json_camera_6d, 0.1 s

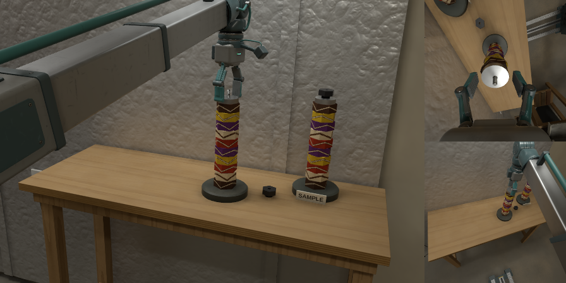R 42 -120 1100, -3 95 31, -59 23 -77, 69. Camera 506, 3 -95 -31
{"arm": {"position": [0.042, -0.120, 1.100], "rotation": [0.808, 0.206, -0.552, -0.588, 0.235, -0.774], "gripper": 0.069}}

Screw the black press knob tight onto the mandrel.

{"arm": {"position": [0.043, -0.139, 1.092], "rotation": [0.808, 0.206, -0.552, -0.588, 0.235, -0.774], "gripper": 0.069}}
